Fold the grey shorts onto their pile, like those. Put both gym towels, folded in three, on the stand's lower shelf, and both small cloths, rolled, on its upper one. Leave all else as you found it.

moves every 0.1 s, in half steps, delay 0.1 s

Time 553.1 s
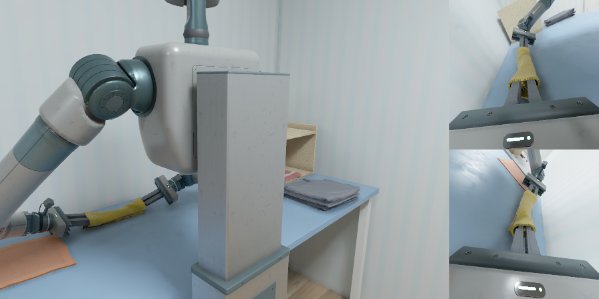C512 R404634566421534449440439551006e533581577 L375634538563526573569524432014e359580417

L496498492
L493498489
L492498488
L488496486
L490496484
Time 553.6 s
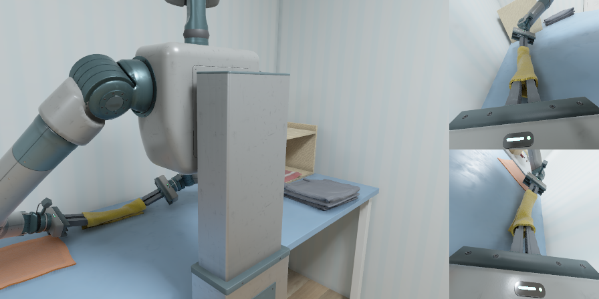C512 R404634566421534449440439551006e534581577 L374634537563527573569524432012e358579416

L490496484
L490496484
L488494486
L488496486
L492496488
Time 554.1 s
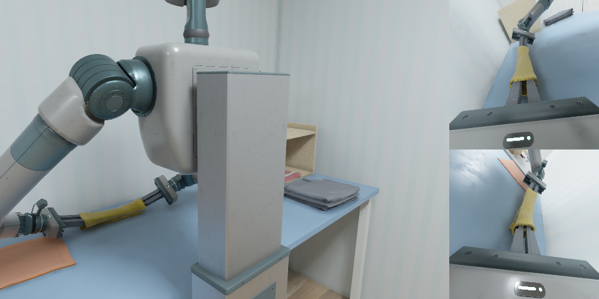C512 R404634566421534449440439551006e533581577 L372634534563527573569524432012e358578414

hold
hold
hold
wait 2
L503498500500500500496
L501498498
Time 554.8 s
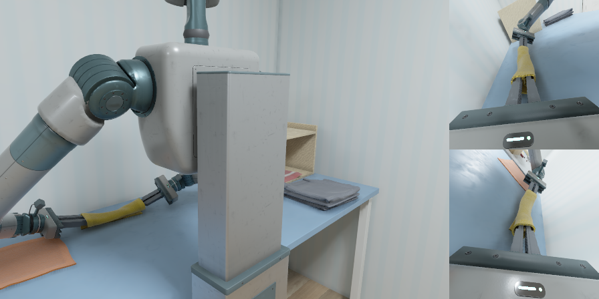C512 R404634566421534449440439551006e534581578 L371634533563527573569524432010e358578413

L501498498500500500497
hold
R503498500
hold
R503498500502500501510
R503498500
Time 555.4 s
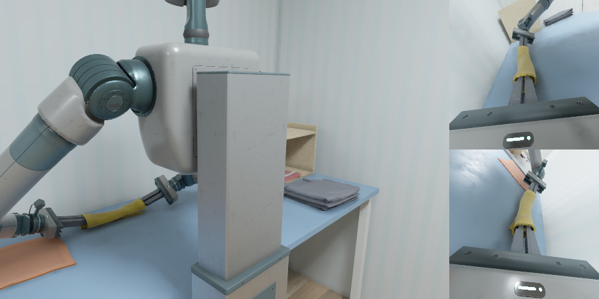C512 R404634566421534449440439551008e534581578 L371634533563527573569524432005e358578413

R504500501500500500497
hold
R506498502
R509496505
R514496508
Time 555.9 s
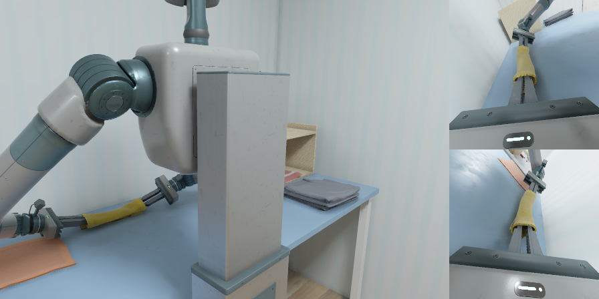C512 R405634567421534449440439551012e534581577 L371634533563527573569524432005e358578413

R517496511
R518496512 L501498498
R518496512
R518496512
R520498513
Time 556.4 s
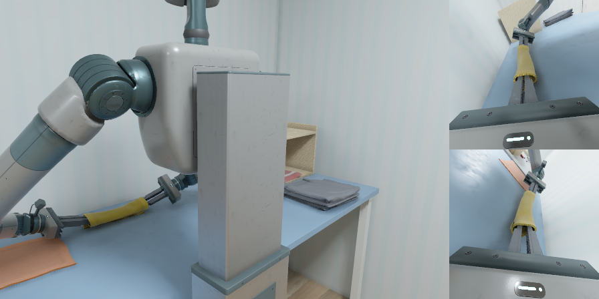C512 R407634569421534448440439551012e536580578 L371634533563526573569524432005e358578413

R522498515
R520498516
R522496517
R523496519
R523496519
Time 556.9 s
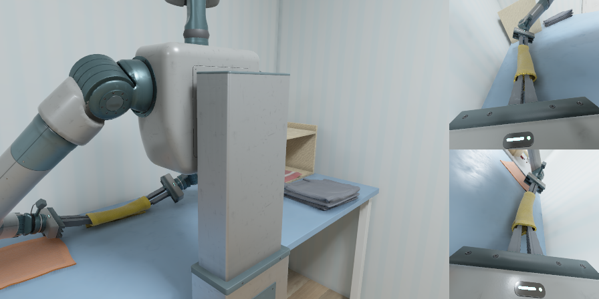C512 R410633571421534448440439551012e538580578 L372634533563526573569524431005e358578413

R520496513
R515496510
R517498511
R517496511e505490507
R517496511
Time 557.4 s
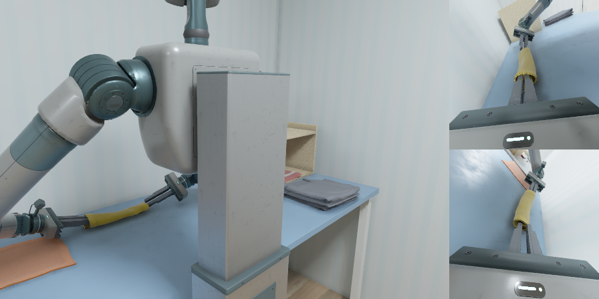C512 R414633574421534449440439551012e541578579 L371634533563527573569524432005e358578413

R514496508
R509498505
hold
hold
hold
R503496500 L501498498502500501510
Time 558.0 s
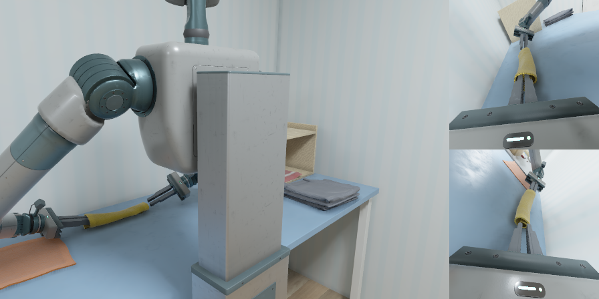C512 R416633576421534449440439551012e542577579 L371634533563527573569524432005e358578413

L500498497502500501507
R506496499
L498498496
R506496499 L497498495
R506496502 L495496491
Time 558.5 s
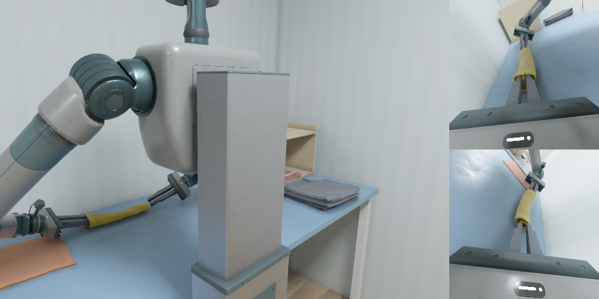C512 R417633576421534449440439551012e542576579 L370634533563527573569525432012e358578413

R506494502 L492496488
R507494503 L491496485
R507494503 L490496484501500498503
R507494503 L490496484
R506494502 L488496486
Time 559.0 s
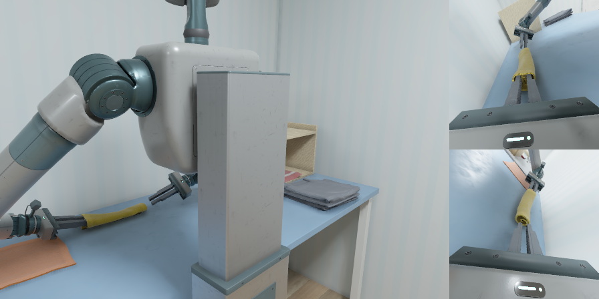C512 R418632577421534449440439551012e543576580 L368633530563526573569524432015e357577411

R506494502 L488496486500500500497
R507494503 L490496484
R507494503 L490496484
R509494502 L488494483
R507494501 L487494484
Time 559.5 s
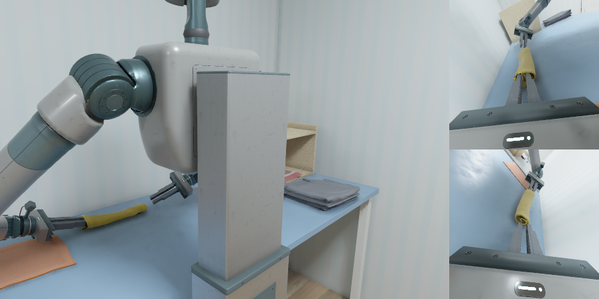C512 R419631578421534449440439551012e544575580 L366633527563526573569524432012e357577410

R506494502 L487496484
R507494503 L488496486
R507494503 L490496484500500500503
R507494503 L491496485
L494498488
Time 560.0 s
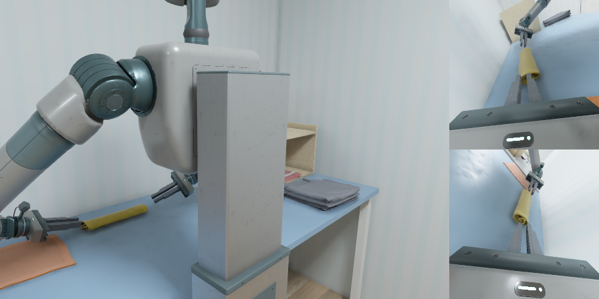C512 R421630579421534449440439551012e545574580 L363632524563526573569524432015e356576408

hold
L498498496
hold
hold
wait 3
R509484495497494495506 L497488482496502499509
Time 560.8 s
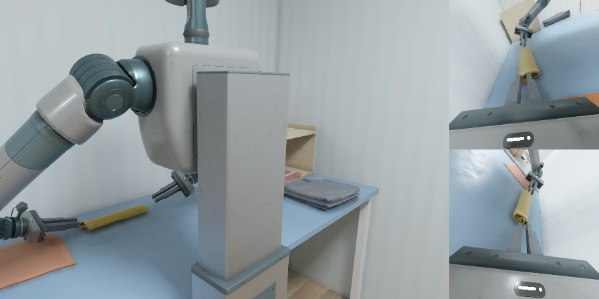C512 R421630579421534449440439551012e546574581 L362632523563526573569524432015e356575407

R517470491492490491512 L489476466491504498519
R523456490489486488500 L485468452488504498500
R526454487487484487506 L484466446488506498510
R526452487486484486500 L484466443488506498500
R528452484486486486509 L485468442488506496515
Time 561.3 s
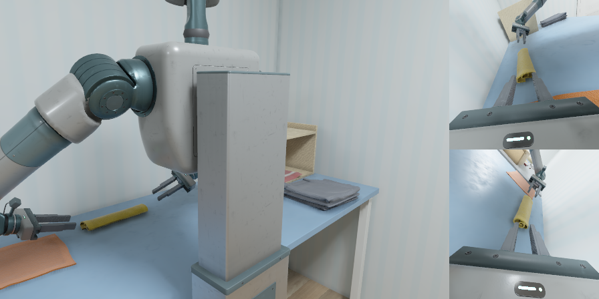C512 R424624578427536442433445550030e546570584 L360628517565530570568520429044e353571402

R527454478484492488500 L492478440488502496500
R530454472484498488509 L497488436490500497513
R531456468484502488500 L502496433490498497500
R530456465484504488508 L502498433491498498513e495472452
R530456465486506489500 L504502434491498498500
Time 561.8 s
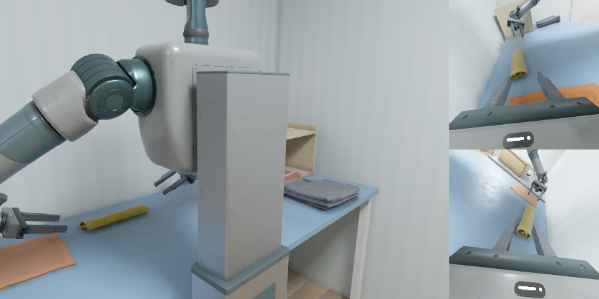C512 R430615574434536434426457552048e550564588 L358624505566534567567512427072e350564392

R530458465486506489509 L504504434491498498514
R530458465486506489500 L504506434491498498500
R530456465484506488508 L507504434491498498512
R530456465484506488500 L508508435491498498500
R530456462484508488500e536460506 L509510438491498498500
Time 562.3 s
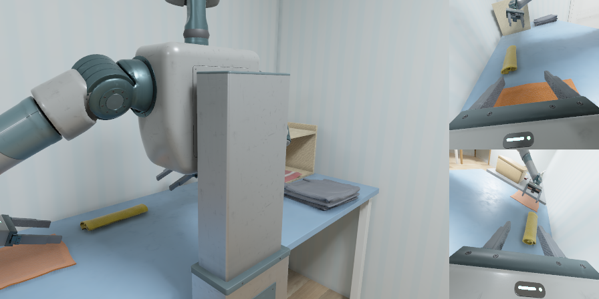C512 R436607567434535434425470559073e559557588 L359625491566537566569507428111e350558382

R531456461484508488500 L512516446493498497500
R531456458483508486500 L516522454494498498500
R531456455481508485500 L520528462494498498500
R529458457481508485500 L521532468496498499500
R528458458481508485500 L518536474496498499500
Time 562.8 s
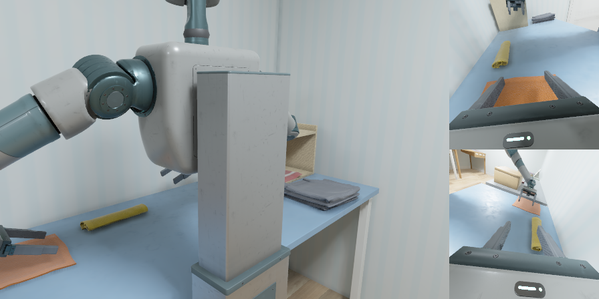C512 R442598559433534434427485566073e567549589 L361629480565540565570502429111e352556375

R527462463480508484500 L517540478
R518472474 L511530486
R511484486
hold
R502498497498500499500
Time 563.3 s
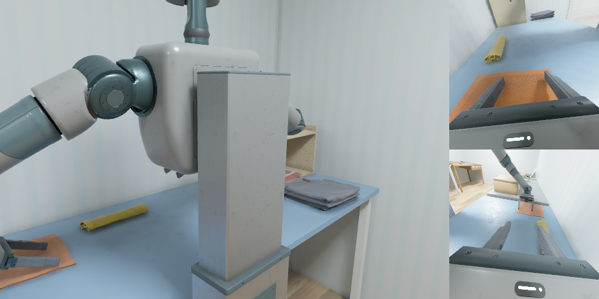C512 R446591552433533434429499571073e572543589 L364636476565540565571500429111e354558373

hold
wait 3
L501500498
hold
L501502498
hold
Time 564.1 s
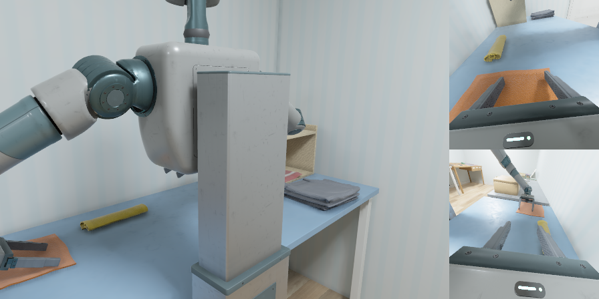C512 R446591552433533433429500571073e572543589 L364636476565541565571500429111e354558374

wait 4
L503500500
L503502500
hold
hold
hold
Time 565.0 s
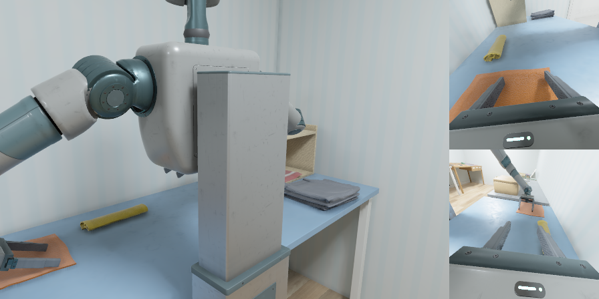C512 R446591552433533433429500571073e572543589 L364637476565541565571500429111e354558374

L509502492
L522502482
L537502470
L544502464
L548502462
L550502466
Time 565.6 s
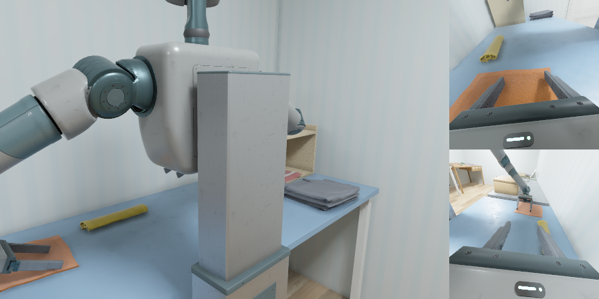C512 R446591552433533433429500571073e572543589 L368637473565540565571500429111e356557370

L552502470
L557502474
L557504479
L559502483
L561504487
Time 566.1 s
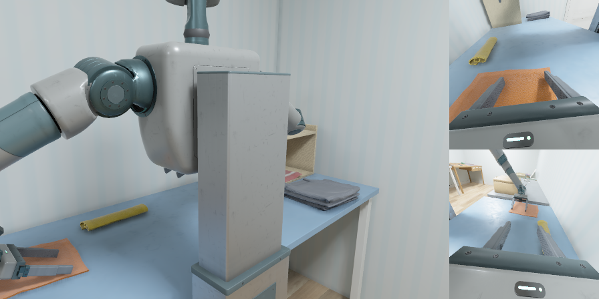C512 R446591552433533433429500571073e572543589 L378637468565540565571500429111e358554364

L563504492
L564504497
L560502505
L560502512
L559504516
